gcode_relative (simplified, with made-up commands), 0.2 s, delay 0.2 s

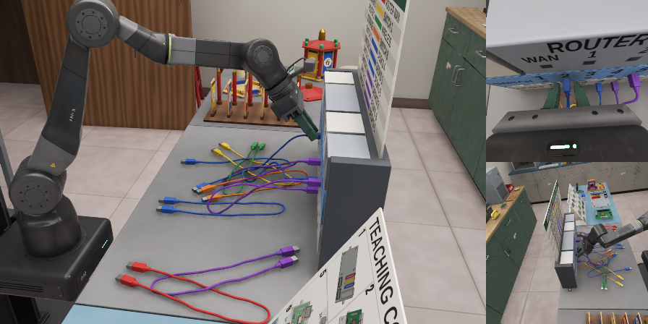R 726 130 142, 60 0 -80, 0 -100 0, 27. Base. Camera 699 -854 591, -13 87 -48, 99 14 0

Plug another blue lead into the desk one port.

G91 G1 X-13.4 Y0.7 Z12.9 A0.0 B0.0 C1.0 S26.7
